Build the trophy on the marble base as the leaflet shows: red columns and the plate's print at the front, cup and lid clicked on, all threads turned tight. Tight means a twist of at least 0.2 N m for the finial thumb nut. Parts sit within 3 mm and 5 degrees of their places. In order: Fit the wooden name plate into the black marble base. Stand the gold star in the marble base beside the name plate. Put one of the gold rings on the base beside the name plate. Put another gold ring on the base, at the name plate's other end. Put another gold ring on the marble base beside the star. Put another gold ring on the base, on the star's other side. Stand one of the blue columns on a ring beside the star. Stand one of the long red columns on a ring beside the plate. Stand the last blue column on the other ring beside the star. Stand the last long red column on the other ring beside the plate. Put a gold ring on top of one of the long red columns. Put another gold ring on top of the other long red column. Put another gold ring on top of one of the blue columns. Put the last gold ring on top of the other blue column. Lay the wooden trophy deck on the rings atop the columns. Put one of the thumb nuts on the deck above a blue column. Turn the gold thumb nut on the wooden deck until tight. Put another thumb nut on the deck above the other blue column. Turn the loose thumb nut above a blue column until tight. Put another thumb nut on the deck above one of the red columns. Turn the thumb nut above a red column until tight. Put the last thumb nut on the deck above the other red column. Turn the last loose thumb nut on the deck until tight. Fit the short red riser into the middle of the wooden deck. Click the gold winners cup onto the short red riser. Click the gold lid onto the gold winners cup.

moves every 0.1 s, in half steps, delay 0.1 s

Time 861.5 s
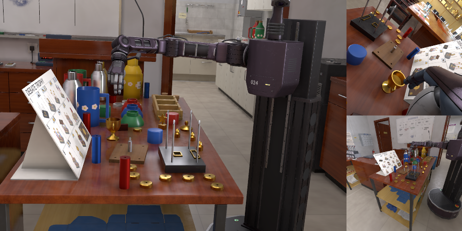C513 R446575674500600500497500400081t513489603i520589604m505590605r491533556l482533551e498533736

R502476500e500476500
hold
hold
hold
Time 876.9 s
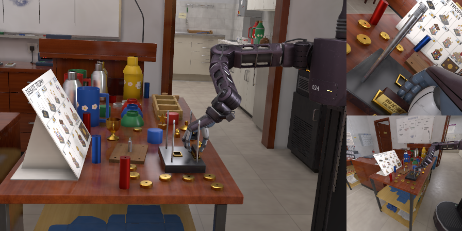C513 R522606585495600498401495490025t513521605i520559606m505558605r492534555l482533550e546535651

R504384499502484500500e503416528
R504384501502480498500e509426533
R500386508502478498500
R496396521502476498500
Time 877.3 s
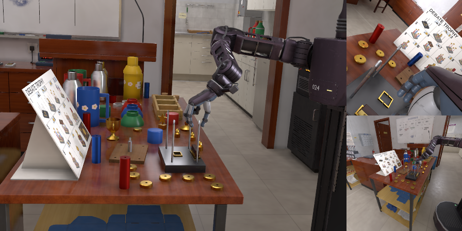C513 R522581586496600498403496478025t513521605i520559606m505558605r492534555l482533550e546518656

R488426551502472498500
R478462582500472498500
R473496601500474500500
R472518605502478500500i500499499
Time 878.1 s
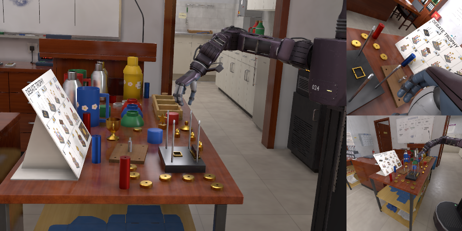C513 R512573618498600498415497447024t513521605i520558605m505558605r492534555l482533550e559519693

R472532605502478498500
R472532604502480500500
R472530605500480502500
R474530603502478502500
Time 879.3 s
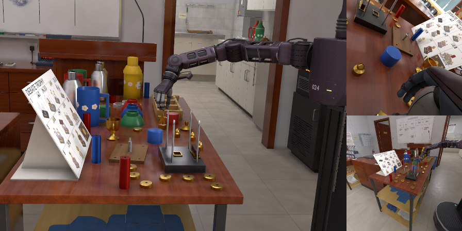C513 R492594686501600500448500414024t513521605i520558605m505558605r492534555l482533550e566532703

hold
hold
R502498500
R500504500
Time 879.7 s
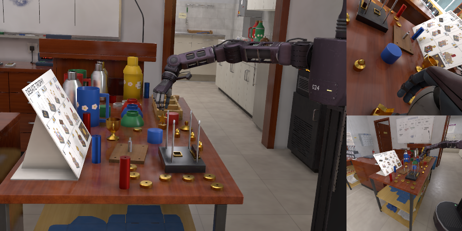C513 R492594687500600500449500414024t513521605i520558605m505558605r492534555l482533550e565533702

R500526500500496502500
R500548500
R500552500500496500500
R500542498
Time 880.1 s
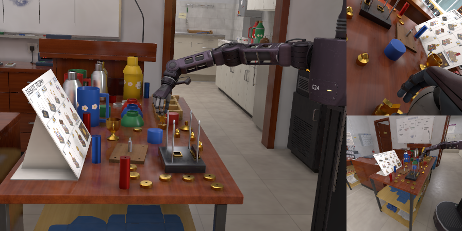C513 R491601688500600500451500413024t513521605i520558605m505558605r492534555l482533550e563536700

R502524498
hold
hold
Rt500505500i500497500m500495500
hold
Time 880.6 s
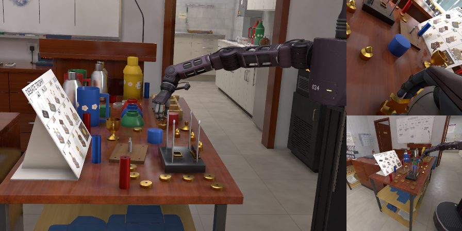C513 R491605687500600500452500413024t513521605i520558605m505558605r492534555l482533550e561540696

Rt500505500i500496500m500495500
Rt500505500i500496500m500495500
Rt500505500i500496500m500495500
Rt500505500i500496500m500495500
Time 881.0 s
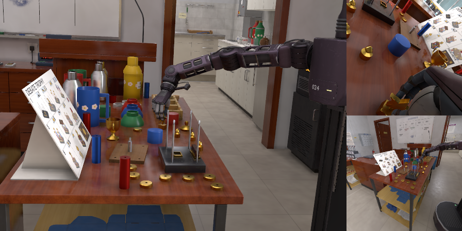C513 R491605687500600500451500413014t513526605i520554605m505553605r492534555l482533550e561540696

Rt500505500i500496500m500495500
Rt500505500i500496501m500495500
Rt500500499i500497500m500500499
Rt500507497i499499499m500497498
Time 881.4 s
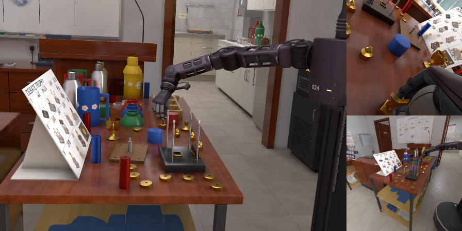C513 R491605687500600500451500413005t513530605i520549606m506547606r492534555l482533550e561540696

Rt501512495i499497498m499495497r500500498l500500498
Rt501516495i499496498m499493497
R504498497t501514496i499495498r500500498l501500498
Rt501513496i499494498r499500498l501500498
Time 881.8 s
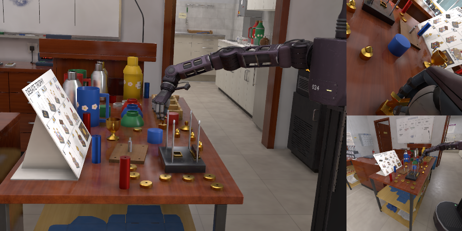C513 R491605688500600500451500413004t513532604i520549605m505548605r492534554l482533549e561540696

Rr499500498
Rr500500498l500500498
hold
Rr500500498l500500498
R503494495500502500500
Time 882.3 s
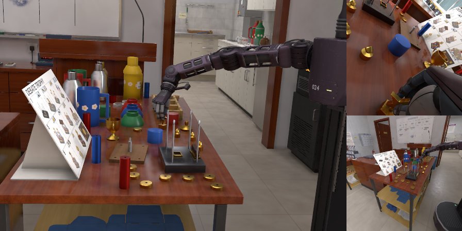C513 R491605687500600500451500413003t513532605i520549605m505548605r492534551l482533546e561539697

R503484493
R505464485500504500500r500501498l500501499
R506442476500508502500
R509434455500512502500
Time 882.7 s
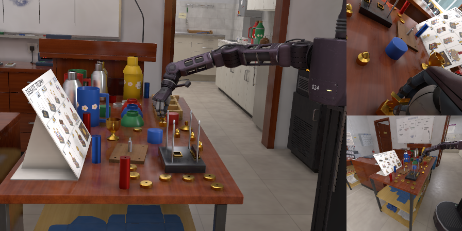C513 R492601685500600500449500414003t513532605i520549605m505548605r492535549l482533544e563537699

R514440426500514500500
R515446401498516500500
R516450395498516500500r500501499l500501499
R517452393498516500500
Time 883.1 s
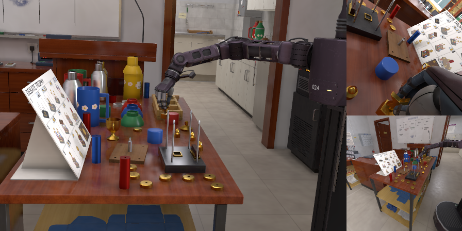C513 R494589670499600500440500420003t513532605i520549605m505548605r492535548l482534544e568530706

R517454393498516500500
R517454393498516500500
R516454395498516500500
R515454393498518500500
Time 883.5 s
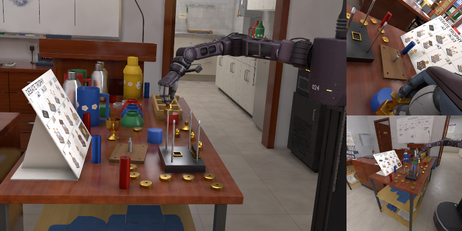C513 R498579647499600500432499427003t513532605i520549605m505548605r492536547l482535543e567526704

R518454395500518498500
R518454395500516500500
R516454395498516500500
R516454395498516500500e465464436
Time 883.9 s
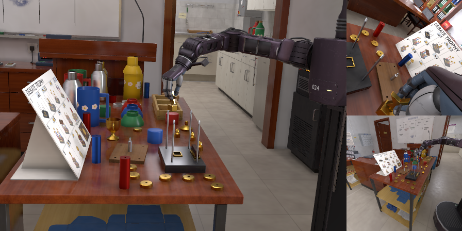C513 R501569625498600500423499436003t513532605i520549605m505548605r492536547l482535543e560521696

R518454395500516500500
R517454393500518502500
R516456395498518502500
R516468395498518500500
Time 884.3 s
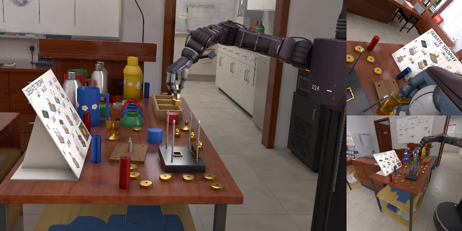C513 R504561606498600500417498445003t513532605i520549605m505548605r492536547l482535543e553514680

R517494399500520500500e481476404
R514534418500522502500t500512496l500501500e483498414
R509576451500522502500e484528442
R505604483498520500500e485548466
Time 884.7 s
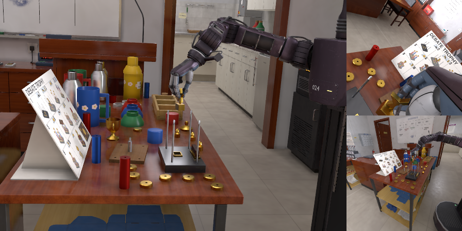C513 R507562584498600500409498459004t513532605i520549605m505548605r492536547l482535543e549510660

R504612497498518502500e489550476
R504612499500516502500
R504614497500516502500
R504588499498512500500
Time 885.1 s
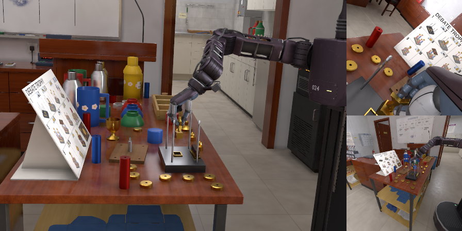C513 R507586583497600500404497472004t512532605i520549605m505548605r492536547l481535543e546520654

R502544502
hold
hold
hold
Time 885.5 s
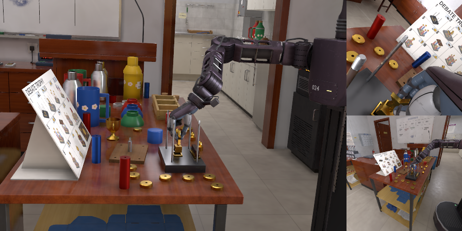C513 R507595583497600499403497476004t512532605i520549605m505548605r492536547l481535543e546528651

R502502498504504499500
R502504498504508499500
R502504498
R502500500502502500500
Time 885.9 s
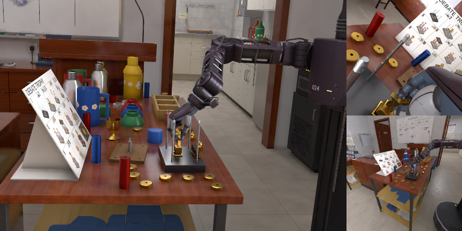C513 R507596583498600501402498479004t512532605i520549605m505548605r492536547l481535543e546528650

hold
hold
R502498500
R502502500
R502512500
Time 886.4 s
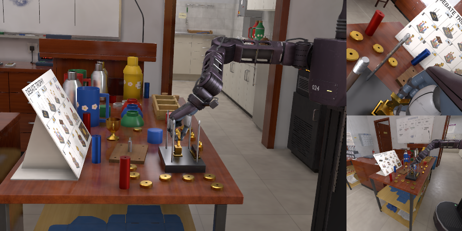C513 R507596583498600502402498479004t512532605i520549605m505548605r492536547l481535543e546528649

R502514500
hold
hold
hold
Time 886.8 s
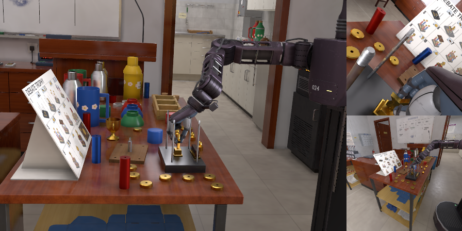C513 R507598583498600502402498479004t512532605i520549605m505548605r492536547l481535543e546529649

R502502500
R502504500t501509497i499495498m500495498
Rt500503499i500498499m500498499
Rt500499500i500501500m500501500
Rt500497500i500504500m500503500
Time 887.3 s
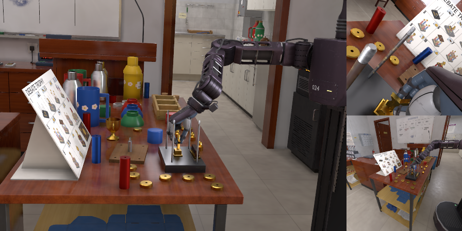C513 R507598583498600502402498479005t512531605i520549605m505548606r492536547l481535543e546530649

Rt500495500i500505500m500505500
Rt500492499i500507500m500507499r500500503l501498502
Rt500494500i500503501m500505500r500499503l500499502
Rt500497500i500501500m500502500r500498506l500499503
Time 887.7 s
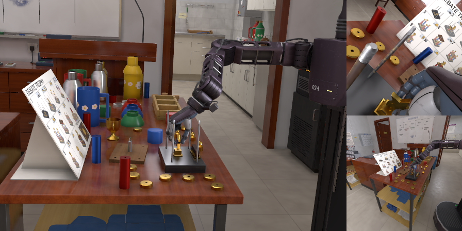C513 R507599583498600502402498479017t512525605i520555605m505554605r492536549l482534544e546530649

hold
Rr500500503
Rr500500502l501498503
hold
hold
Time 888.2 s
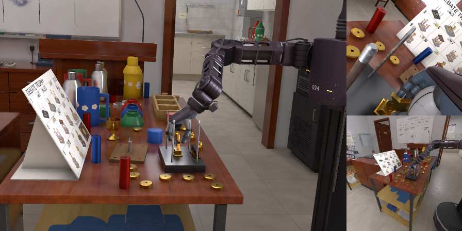C513 R507599583498600502402498479019t512523605i520555605m505555605r492534554l482533547e546530649

R502456498498500500500t500499500i500501500m500501500r500500501l500500501
R502414498496500501500t500497500i500503500m500503500e502450518
R504392499494500499500e504436522
R504394499493502497500t500497500i500503500m500503500l500501501
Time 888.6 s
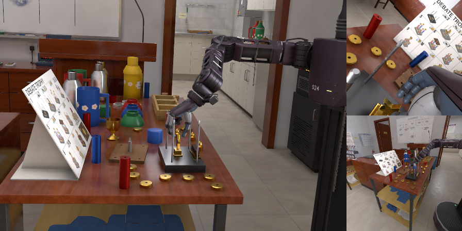C513 R507590583498600500402498479022t512522605i520556605m505556605r492534555l482532549e546525651

R505396495491502498500
R511404484489502496500t500496500i500503500m500504500
R526434458487502496500i500503500m500503500
R540472433485502497500t500496500i500503500m500503500e501488463
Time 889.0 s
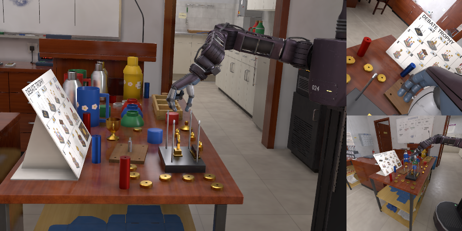C513 R508569581500600493402498481028t512519605i520560605m505560605r492534556l482533550e547515655

R547510417485502497500i500502500e499502445
R547534417489502498500t501497500i500503500m500503500
R549546419489502498500m500502500
R549546419489500498500t500498500i500503500m500503500
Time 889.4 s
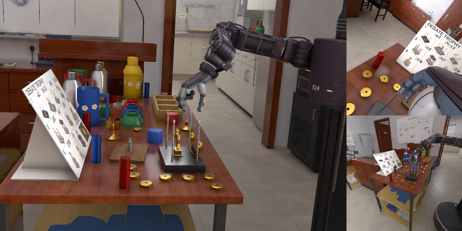C513 R516567568502599485402499482035t512515605i520563605m505563605r492534556l482533550e547515644

R549546419489500498500t500498500
R547544419489502498500t500497500i500503500m500503500e513530430
R547548419487502498500
R544554424487502498500t500497500i500503500m500503500
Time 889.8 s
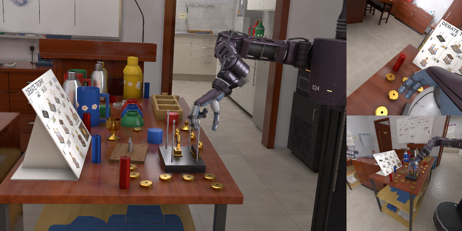C513 R527578548504597477401500483042t513512605i520566605m505567605r492534556l482533550e549522630

R539568437487502498500
R529580453487502498500t500497500i500503500m500502500
R517592474487502498500e514562479
R507592493490500500500m500501500e511558494
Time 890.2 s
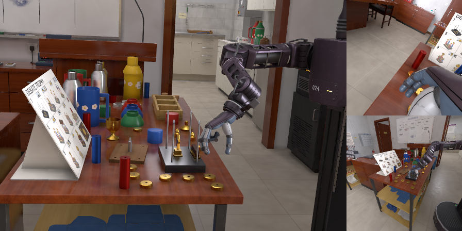C513 R535593535505595469401500485047t513509605i520570605m505569605r492534556l482533550e553534618

R502562502494500499500
hold
R502502502
hold
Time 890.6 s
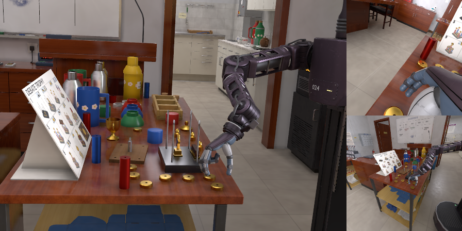C513 R535605533506593464401500485050t513508605i520571605m505570605r492534556l482533550e555542617

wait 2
R502498500
Rt500498500i499503501m500496499
Rt500492500i497509501m499485491
Rt500486500i494514500m499469474
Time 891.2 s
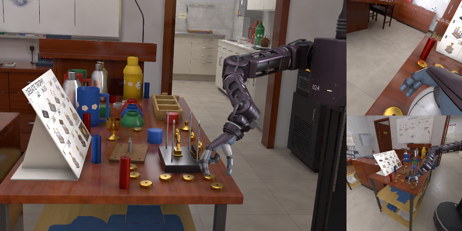C513 R535605534506593464401500485050t513508605i520572605m505569605r492534556l482533550e555542617

Rt500485499i494513498m500473467
Rt500489498m501485470
Ri498503499m501496483
hold
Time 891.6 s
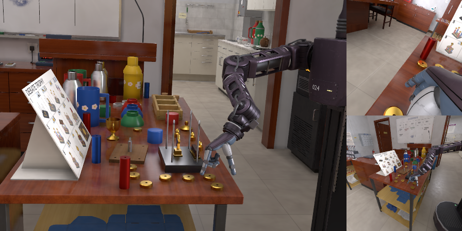C513 R535605534506593464401500485058t512492604i514587605m505537570r492534556l482533550e555542617

Rm500500497
Rt500505501i499495501
Rt500512501i500489501
Rt500515501i500487501
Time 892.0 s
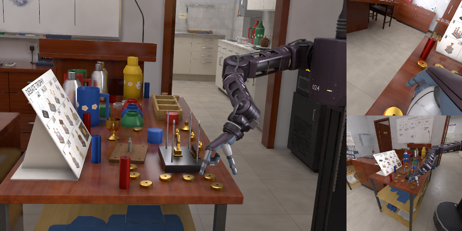C513 R535605534506593464401500485059t512491604i513587604m505537563r492534556l482533550e555542617

Rt500512500i500488500
Rt500504500i500496500
Rt500509500i500490500m500500498r500500498l500500498
R502502500t500504500i500497500m500499500r499500500l501500500
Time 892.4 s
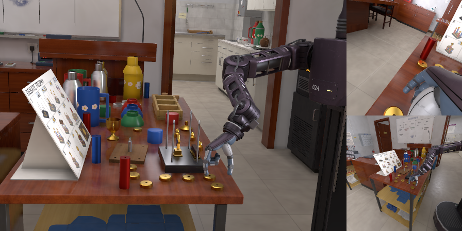C513 R535605534506593464401500485036t513505604i513572605m505537562r492534556l482533550e555542617

R502524500t501509500i501493500m500500499r500500499l500500499
R502544500498500502500t500498500i500503500m500500501r500500501l500500501
R502548500
R502538500
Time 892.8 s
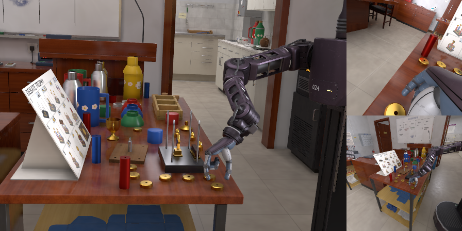C513 R535610534505593464401500485027t513512605i513567605m505536561r492534555l482533549e556545617

R502520500
hold
hold
Rt500505500i500495500
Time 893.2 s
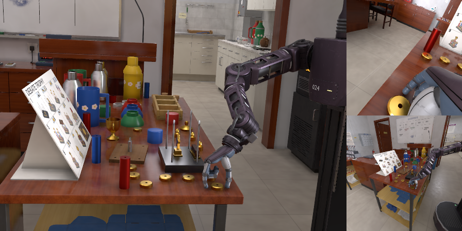C513 R535615534505593463401499485033t513508605i513570605m505536562r492534556l482533550e557549616

hold
Rt500505500i500495500
Rt500504500i500495500
Rt500504500i500495500
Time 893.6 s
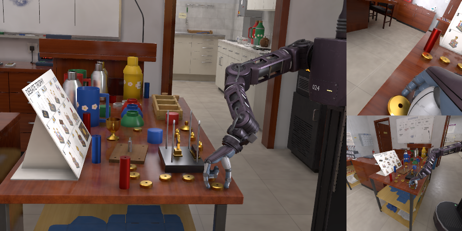C513 R535615534505593463401499485027t513511605i513566605m505536562r492534556l482533550e557549616

Rt500504500i500495500
R502500500t499504500i500494500
Rt499505500i500494500
Rt499504499i500496499
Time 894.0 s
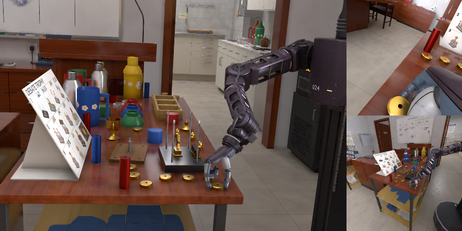C513 R535615534505593463401499485022t513514605i513560606m505536562r492534556l482533550e557549616

Rt500510498i501491497m500500498r500500498l500500498
Rt501516497i502486496m500500497
Rt500511498i501491498r500500497l501500498
Rt500507499i501495499m500500497l501500498
